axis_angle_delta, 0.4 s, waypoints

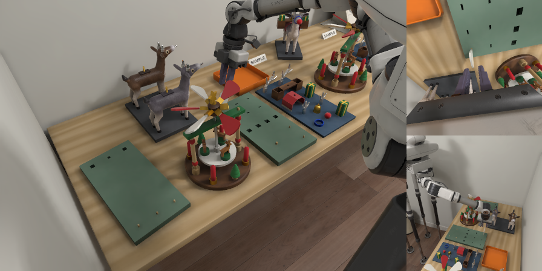R 833 38 134, -7 22 -97, -96 -30 0, 20. Base. Camera 43 370 679, 71 -22 -67, -33 -94 -4

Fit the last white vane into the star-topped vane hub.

position: 0.6 0.2 -0.7; rotation: -0.70 0.48 -0.53 2.9
base: 0.0 0.0 0.0
